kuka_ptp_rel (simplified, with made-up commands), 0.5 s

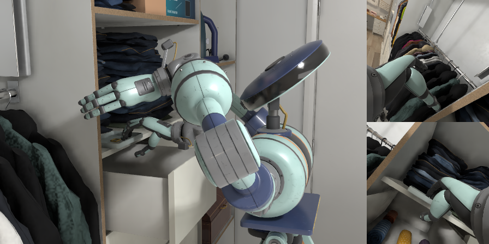R joints 134 -2 -97 122 -131 107 -59, 441 110 -1, 76 2 -64, 64 0 76, 46, tips 15 16 125, 21 77 126, 4 78 125, -12 78 122. L joints 15 116 45 133 -98 96 -31, 386 345 161, 89 -18 -41, -19 -98 1, 96, tips 15 12 123, 21 -106 124, 4 -106 125, -13 -107 122. Torso joints 476. Camera -152 1202 291, 36 -92 -18, -93 -36 -1

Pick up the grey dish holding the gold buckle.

R: PTP_REL {A1 0.58, A2 0.66, A3 -0.66, A4 -0.97, A5 -0.13, A6 -1.75, A7 -0.77}
R: GRIP(27.6)
R: SET_thumb({thumb_x 0.1, thumb_y 8.5, thumb_z 0.0})
R: SET_index({index_x -0.1, index_y -11.4, index_z 0.0})
R: SET_middle({middle_x 0.0, middle_y -8.6, middle_z 0.0})
R: SET_ring({ring_x 0.0, ring_y -8.6, ring_z 0.0})
L: PTP_REL {A1 -0.02, A2 -0.06, A3 -0.05, A4 0.11, A5 -0.07, A6 0.00, A7 0.07}
